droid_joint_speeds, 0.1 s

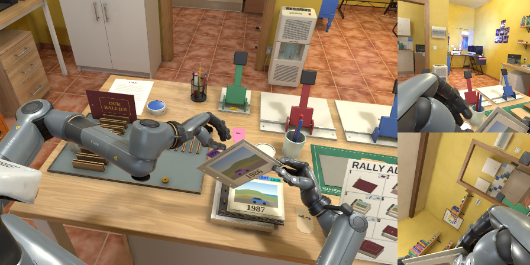R joints 28 41 6 75 140 -72 16, 615 -245 265, -31 91 28, 95 27 17, 0, tips 16 39 123, 24 55 125, 6 54 124, -13 42 57. L joints 83 49 -67 125 29 -74 127, 555 -101 337, 38 -62 -68, -92 -25 -29, 13, tips 16 -32 123, 25 -62 125, 6 -61 125, -13 -40 66. Torso joints 555. Base. Camera 12 -329 870, 66 37 -65, 50 -86 3

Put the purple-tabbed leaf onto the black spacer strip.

[-0.18, 0.16, 0.00, 0.20, -0.03, 0.21, 0.26, 1.00, 0.000, 0.000, 0.000, 0.000, 0.000, 0.000, 0.000, 0.000, 0.000, 0.000, 0.000, 0.000, 0.09, 0.21, 0.08, -0.12, 0.57, 0.51, -0.90, 0.86, 0.000, 0.000, 0.000, 0.000, 0.000, 0.000, 0.000, 0.000, 0.000, 0.000, 0.000, 0.000, 0.001, 0.000, 0.000, 0.00]
